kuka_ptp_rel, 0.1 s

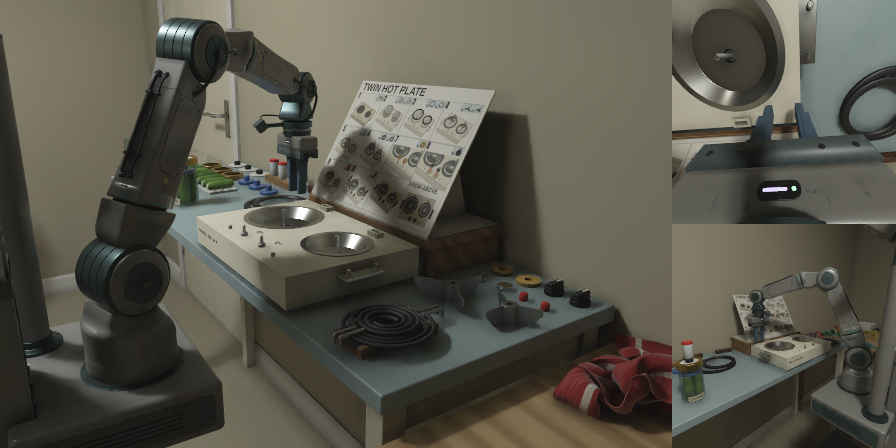R joints -19 21 14 89 -5 72 32, 501 252 107, -2 -1 -100, -3 100 -1, 30. Torso joints 379. Base. Camera -83 -899 412, 49 82 -29, 86 -51 0

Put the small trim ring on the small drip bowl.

PTP_REL {A1 -2.18, A2 3.44, A3 0.33, A4 -5.33, A5 -1.06, A6 1.60, A7 2.06}
